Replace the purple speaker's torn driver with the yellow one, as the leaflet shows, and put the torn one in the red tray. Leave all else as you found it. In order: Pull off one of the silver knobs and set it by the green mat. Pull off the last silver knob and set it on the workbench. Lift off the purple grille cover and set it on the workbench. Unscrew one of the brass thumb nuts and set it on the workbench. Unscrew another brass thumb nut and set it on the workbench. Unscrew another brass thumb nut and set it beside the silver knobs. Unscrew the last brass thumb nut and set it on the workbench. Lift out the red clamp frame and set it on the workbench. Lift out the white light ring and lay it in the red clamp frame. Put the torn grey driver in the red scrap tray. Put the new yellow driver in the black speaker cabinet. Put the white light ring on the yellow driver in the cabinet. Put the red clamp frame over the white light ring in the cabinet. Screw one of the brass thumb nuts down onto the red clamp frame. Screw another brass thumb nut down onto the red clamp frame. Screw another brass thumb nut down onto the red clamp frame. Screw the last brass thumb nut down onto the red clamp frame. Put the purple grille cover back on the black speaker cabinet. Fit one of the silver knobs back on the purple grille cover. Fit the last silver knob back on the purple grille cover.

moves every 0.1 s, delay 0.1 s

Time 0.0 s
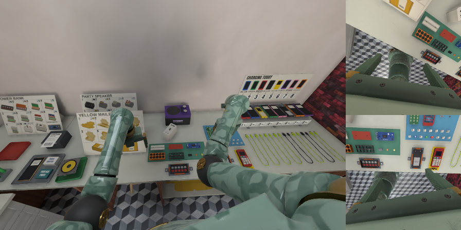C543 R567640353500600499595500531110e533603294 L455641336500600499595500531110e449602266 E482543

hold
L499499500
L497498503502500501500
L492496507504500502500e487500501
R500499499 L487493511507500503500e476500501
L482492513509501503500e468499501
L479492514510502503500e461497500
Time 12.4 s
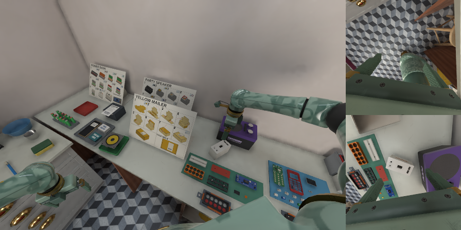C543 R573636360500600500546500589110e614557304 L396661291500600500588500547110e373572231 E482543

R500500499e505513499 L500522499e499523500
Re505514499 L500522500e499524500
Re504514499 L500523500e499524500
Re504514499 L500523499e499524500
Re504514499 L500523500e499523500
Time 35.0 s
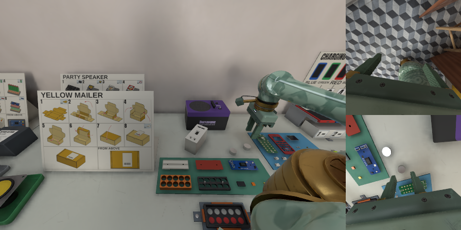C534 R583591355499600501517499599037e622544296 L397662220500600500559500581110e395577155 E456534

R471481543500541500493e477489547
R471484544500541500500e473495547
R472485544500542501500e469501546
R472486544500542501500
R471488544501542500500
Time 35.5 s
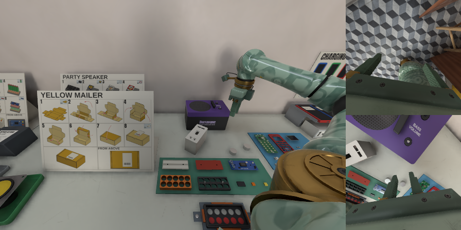C534 R568581377500600500579501562030e607542320 L397662220500600500559500581110e395577155 E456534

R472490542501541500500
R475493538501537500500
R481495530500529500500
R487497520501519500500
hold
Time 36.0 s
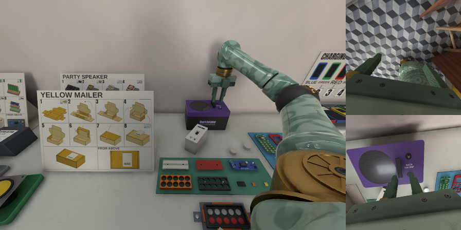C534 R556578396499600499600501504030e588546336 L397662220500600500559500581110e396577154 E456534

R499499502501502500500
hold
hold
R500508501
R500517501500500499500
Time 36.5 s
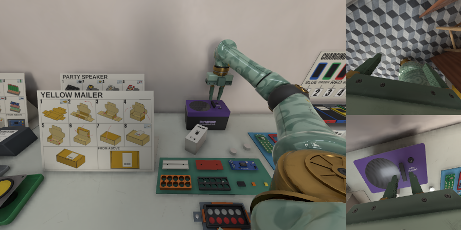C534 R555578397499600500600501500030e588546336 L397662220500600500559500581110e396577155 E456534

R500521501
R500518500
R500510499
hold
hold
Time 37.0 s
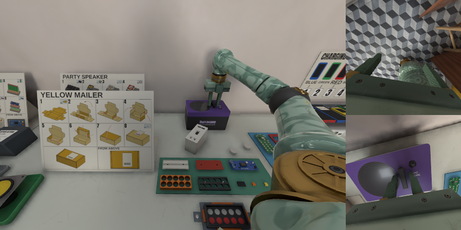C534 R555586398500600500600500500030e589548335 L397662220500600500559500581110e395577155 E456534

R500499500500500500470
hold
hold
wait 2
R501497500
R501494500
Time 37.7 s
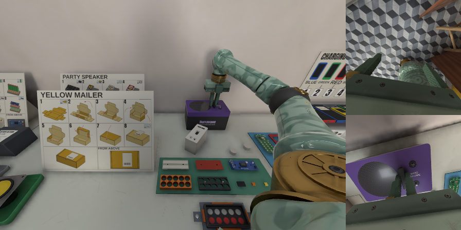C534 R555586398500600500600500500012e589548335 L397662220500600500559500581110e395577154 E456534

R501492499
R500491499
R500495500
hold
hold
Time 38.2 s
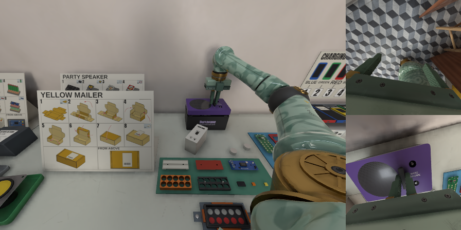C534 R555583398501600500600499500012e588547336 L397662220500600500559500581110e395577154 E456534

R500499499
R500497499
R500488499
R500479498
R499476492500499501500
R496479482500497500500
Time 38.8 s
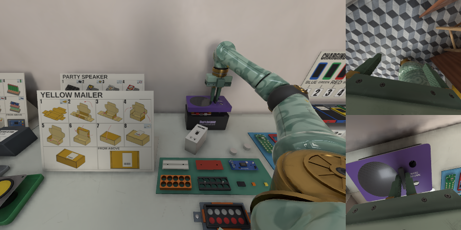C534 R555577396500600500600500500012e588546336 L397662220500600500559500581110e396577154 E456534

R492487467500495500500
R487495454500493500500
R485500447499492500500
R485501445499491500500
R485501445499491501500
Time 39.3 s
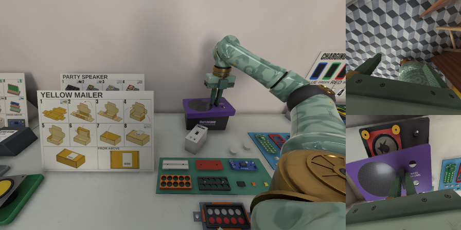C534 R548573374501600502599499513012e599543328 L397662220500600500559500581110e395577155 E456534

R484501445498491501500
R482501446498490500500
R479501447499490500500
R476501448499489500500
R473501450499488500500
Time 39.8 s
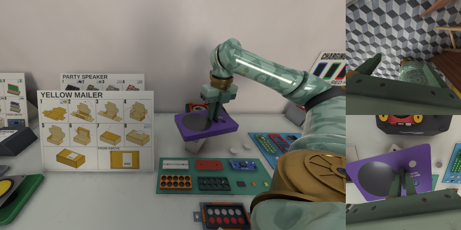C534 R538574347500600502595499530012e603542324 L397662220500600500559500581110e395577155 E456534

R468501454498488500500
R464501456498487500500
R461501459499487501500e462502528
R459502462499488501500e454499528
R457502464499492501500e447495527
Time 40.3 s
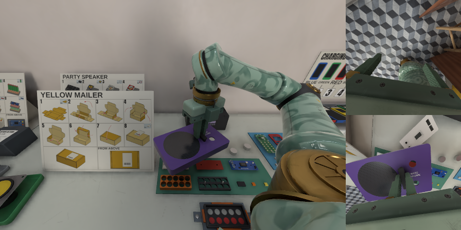C534 R519575325500600501586499550012e586544337 L397662220500600500559500581110e395577155 E456534

R455503464499495500500e442491525
R454503466500500501500e438487519
R454504467500504501500e438488514
R453506469499509501500e439487508
R452509472499513501500e440487502
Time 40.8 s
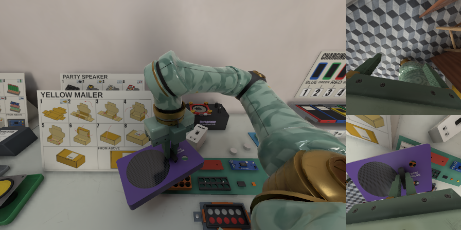C534 R496577308501600501588498548012e555537346 L397662220500600500559500581110e396577155 E456534

R451512476499517502500e444488497
R450516479499520502500e448487493
R451522483499522502500e451492490
R455527486500521502500
R463533491500518502500
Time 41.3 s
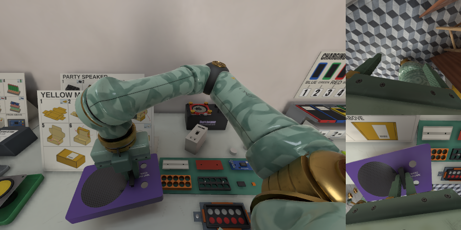C534 R471588298501600501599498514012e527533343 L397662220500600500559500581110e396577155 E456534

R471537495499514502500
R483538497499508501500
R492534498500504501500
R497526499
R499518499
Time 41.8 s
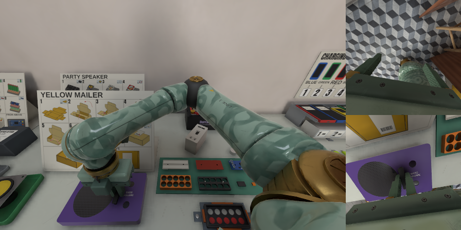C534 R462605297501600501600499500012e519544341 L397662220500600500559500581110e396577155 E456534

R500512499
R501507499e501510500
hold
R501504500
hold
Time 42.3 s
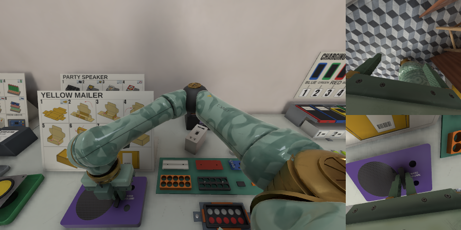C534 R462608297500600501600500500012e519547341 L397662220500600500559500581110e395577155 E456534

hold
R500499500
hold
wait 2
R500500500500500500514
hold
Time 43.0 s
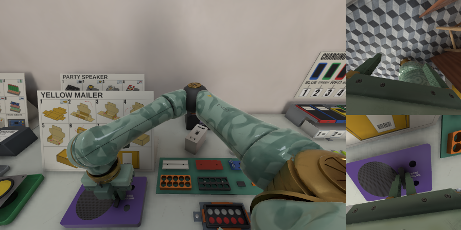C534 R462608297500600501600500500026e519547341 L397662220500600500559500581110e396577155 E456534

hold
R501496499
R501492499
R501486499
R501480499
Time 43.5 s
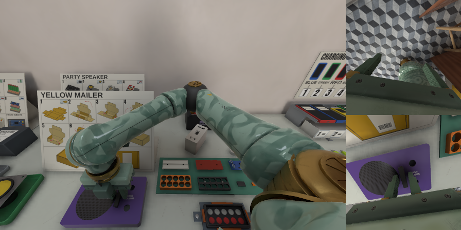C534 R462605297500600501600500500026e519544341 L397662220500600500559500581110e396577155 E456534

R506472502
R513464507
R526469515e532471507
R539482522
R546492527
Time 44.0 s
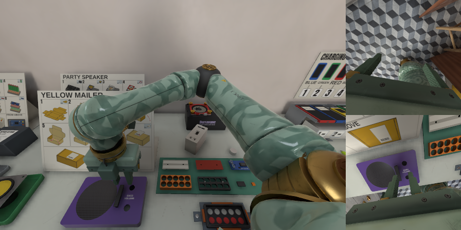C534 R472591303500600501600500500026e532533344 L397663220500600500559500581110e396577155 E456534

R548496529
R548497530
R548497530
R547497531
R546497533
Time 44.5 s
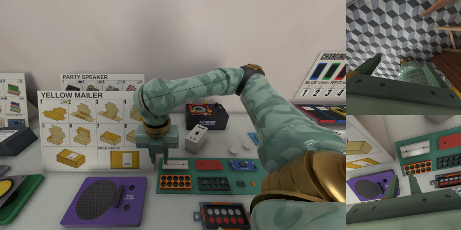C534 R499589320499600500600501500026e565535344 L397662220500600500559500581110e395577155 E456534

R545497535
R544496537
R542496538
R541496539
R539496541
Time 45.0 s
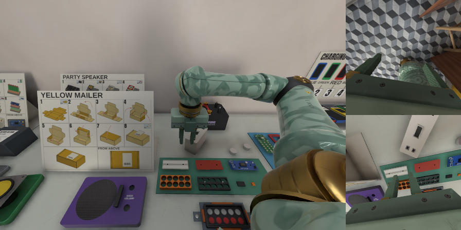C534 R519587337499600500600501500026e591541334 L397662220500600500559500581110e395577155 E456534

R537496543
R533496546
R530496548501501499540
R527496550501501499540
R523496552501500500540
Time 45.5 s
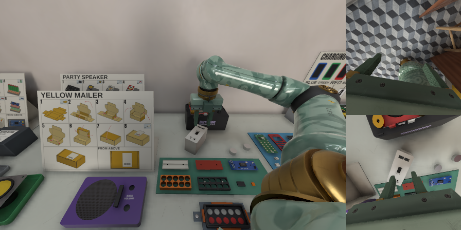C534 R535585361500600500600500500066e599544328 L397662220500600500559500581110e395577155 E456534

R517497554501500500540
R511499555
R504500555
R499500553
R496502544
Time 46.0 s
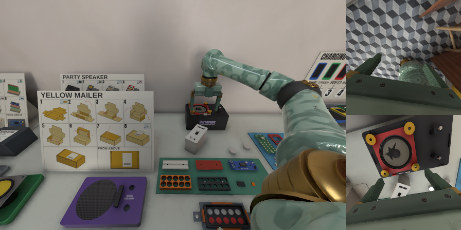C534 R539584389499600499600501500106e588542336 L397662220500600500559500581110e395577155 E456534

R496507531
R497507517
hold
hold
R501500500
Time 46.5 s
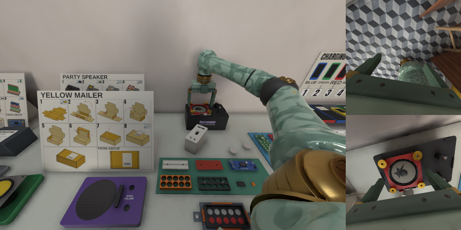C534 R538586398500600500600500500106e581542339 L397662220500600500559500581110e395577155 E456534

hold
R500504500
R500510500
R500513500
R501513500
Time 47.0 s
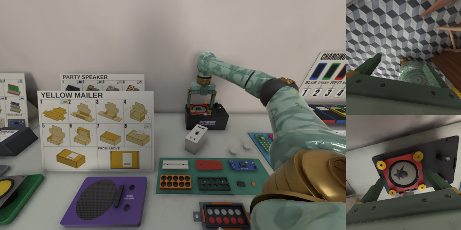C534 R538590398500600500600500500106e581543339 L397662220500600500559500581110e395577155 E456534

R500508499
hold
R501500500
hold
R501500500500500500460
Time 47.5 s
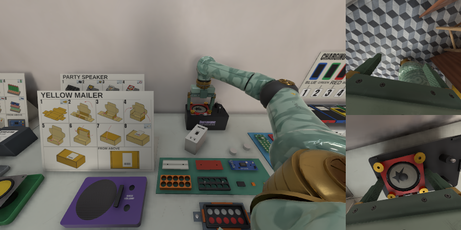C534 R538592398500600500600500500106e582544339 L397662220500600500559500581110e395577155 E456534

R500499499500500499460
R500499499500500499490
R500499500500500499490
R500499499500500499490
R501499496
R501499491
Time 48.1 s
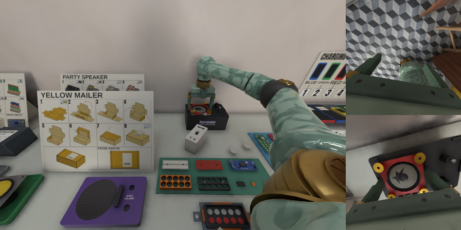C534 R538592397500600500600500500101e582544339 L397662220500600500559500581110e395577154 E456534

R500499486
R500500482
R500500482
R501499484
R501499488
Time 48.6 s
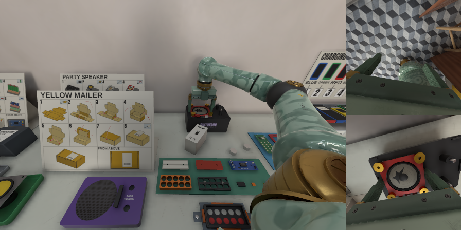C534 R538592391500600501600500500102e587544336 L397662220500600500559500581110e395577154 E456534

R501499492
hold
hold
R500499499500500500500
hold
hold
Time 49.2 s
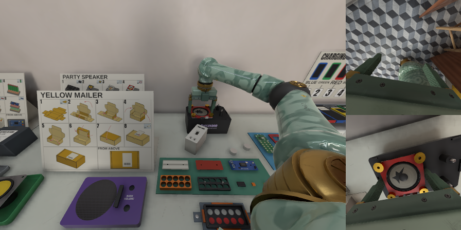C534 R538592391500600501600500500102e587544336 L397662220500600500559500581110e396577155 E456534

hold
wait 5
R500499499500500500510
R500499499500500500505
hold
hold
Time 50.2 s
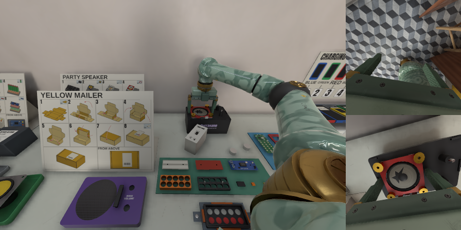C534 R538592391500600501600500500106e587544336 L397662220500600500559500581110e395577155 E456534

R500497500
R501490499499500500500
R501484498
R501480498499501500500
R503479502500510500500
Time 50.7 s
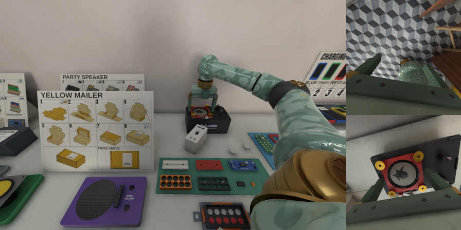C534 R538588390500600500600500500106e587543337 L397662220500600500559500581110e396577155 E456534

R508483508500528500500
R512488512499544500460
R514492515499550500460
R514495515500552500460
R514498515500552500468
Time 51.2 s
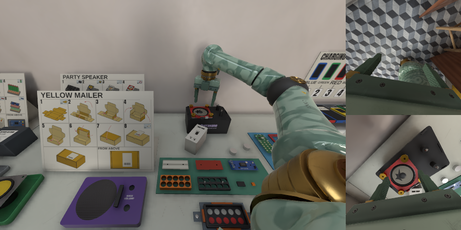C534 R543581396500600500580500440067e584540338 L397662220500600500559500581110e395577155 E456534

R513500514500548500500
R511505512500541500500
R508507509501531500500
R505505504501516500500
hold
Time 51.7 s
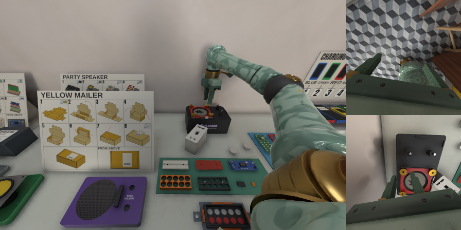C534 R549583402500600500519500402034e583540338 L397662220500600500559500581110e395577155 E456534

hold
hold
R500506499500508500500
R500513498499514500500
R500516498499511500500
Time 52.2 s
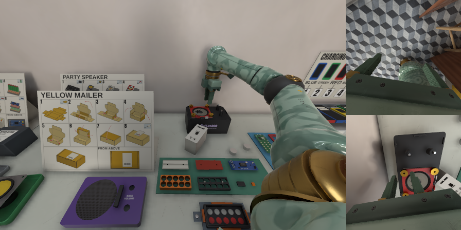C534 R549585402500600500511500401034e583541338 L397662220500600500559500581110e395577155 E456534

R500514499500505500500
R500507499
hold
R500499500500500500500
hold
